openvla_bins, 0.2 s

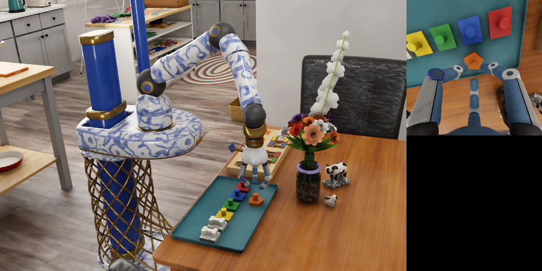R 176 165 1555, 6 91 42, 91 -22 34, 29, tips 0 -22 147, 19 11 147, -20 11 146. Base. Camera 1604, -6 -91 -41

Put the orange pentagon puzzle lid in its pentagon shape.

129 135 128 128 128 128 51 128 128 128 128 128 128 128 128 128 128 128 128
